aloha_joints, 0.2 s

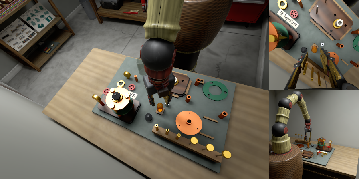R joints -25 32 33 80 -1 35 -38, 587 259 156, 0 -1 -100, -89 45 0, 47. Torso joints 413. Base. Camera 753 421 668, -22 -47 -85, -72 67 -19
[-0.436, 0.555, 0.573, 1.405, -0.013, 0.611, -0.655, 0.35, 0.413, 0.000, 0.000, 0.000]

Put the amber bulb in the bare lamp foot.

[-0.434, 0.563, 0.578, 1.402, -0.006, 0.593, -0.659, 0.35, 0.414, 0.000, 0.000, 0.000]
